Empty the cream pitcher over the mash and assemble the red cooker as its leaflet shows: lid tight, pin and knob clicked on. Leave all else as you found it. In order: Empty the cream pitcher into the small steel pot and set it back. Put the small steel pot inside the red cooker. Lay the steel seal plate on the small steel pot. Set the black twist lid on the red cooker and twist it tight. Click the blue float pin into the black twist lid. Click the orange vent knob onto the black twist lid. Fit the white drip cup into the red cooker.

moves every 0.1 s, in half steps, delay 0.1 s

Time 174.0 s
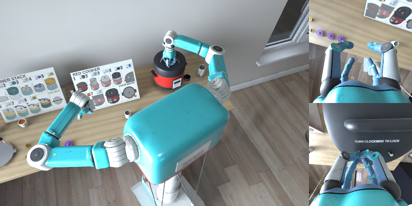C553 R531776536500600498594499466006t500493622i508500622m500513623r488500623e593727501 L406759425475591534519470593048t500531623i530500623m500469623r469500623e390725342

hold
hold
hold
R500498500
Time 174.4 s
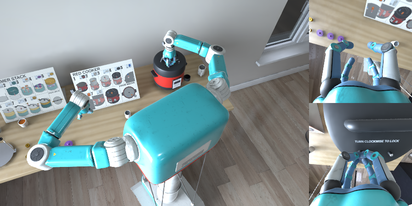C553 R531776536500600499594500466006t500493622i507500622m500513623r488500623e593727501 L406759425476591534519470593048t500531623i530500623m500469623r469500623e390725342

hold
hold
hold
R500498498m500465472r534500472
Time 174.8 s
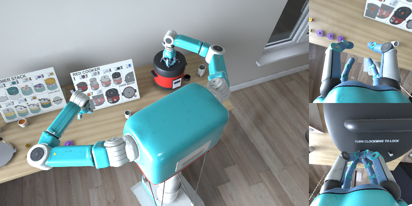C553 R531776536500600499594499466006t500493622i507500622m500513623r488500623e593727501 L406759426475591534519470593048t500531623i530500623m500469623r469500623e390725342

hold
hold
hold
Rt500520486i472500478m500468476r532500476
